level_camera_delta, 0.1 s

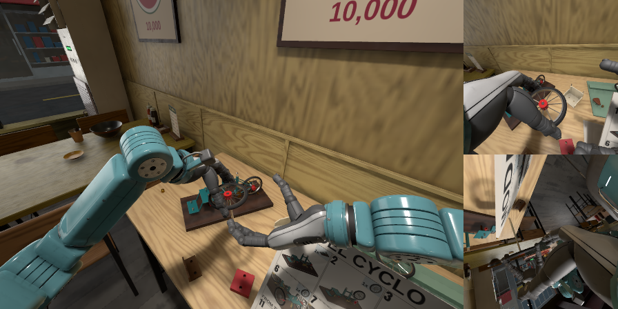R 49 282 279, -53 3 85, -68 59 -44, 96, tips 15 -16 121, 21 110 122, 4 110 123. L -10 321 341, 51 85 -11, -11 -6 -99, 92, tips 15 7 125, 21 -101 125, 4 -99 126. Base. Head 5 31. Camera 602, 0 52 85, 100 0 0

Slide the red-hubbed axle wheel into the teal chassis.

R500500500500500500499t500500501i500500500m500500500 L495510503511509513485t501479503i499515503m501505500 B500500500
